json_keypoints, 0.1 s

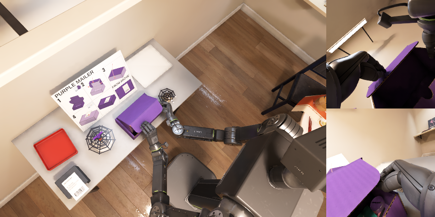R 556 -117 112, 92 20 -33, 26 -95 17, 0, tips 12 31 105, 17 44 105, 3 40 103, -10 39 101, -22 42 91. L 521 33 165, 95 -22 -24, -17 28 -94, 0, tips 11 -40 103, 18 -44 106, 3 -45 106, -10 -42 102, -23 -44 92. Base. Camera 383 293 1194, 11 -35 -93, -76 -64 15
{"right": {"points": [445.4, -140.8, 150.7, 553.7, -107.5, 110.0, 559.0, -126.5, 113.3], "thumb": [11.7, 31.3, 104.7], "index": [16.9, 43.7, 105.3], "middle": [3.1, 40.3, 102.6], "ring": [-9.9, 39.0, 100.6], "little": [-22.4, 41.7, 91.1]}, "left": {"points": [407.9, 59.3, 193.7, 519.7, 35.8, 155.8, 523.1, 30.1, 174.7], "thumb": [11.0, -40.2, 102.7], "index": [18.2, -44.2, 106.1], "middle": [2.8, -44.6, 106.0], "ring": [-10.2, -41.8, 101.9], "little": [-23.2, -43.6, 92.0]}, "base": [0.0, 0.0, 0.000]}

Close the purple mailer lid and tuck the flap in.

{"right": {"points": [445.3, -141.1, 151.3, 553.5, -107.3, 110.5, 558.9, -126.7, 113.9], "thumb": [7.5, 50.0, 96.7], "index": [16.7, 36.7, 102.5], "middle": [4.4, 30.6, 96.4], "ring": [-9.9, 39.1, 100.6], "little": [-22.6, 41.7, 91.1]}, "left": {"points": [409.5, 58.0, 186.9, 521.1, 34.7, 148.3, 524.7, 29.0, 167.2], "thumb": [12.9, -42.0, 101.7], "index": [17.2, -38.8, 104.5], "middle": [3.2, -41.7, 104.8], "ring": [-10.2, -41.7, 101.9], "little": [-23.1, -44.3, 92.0]}, "base": [0.2, -0.1, 0.000]}
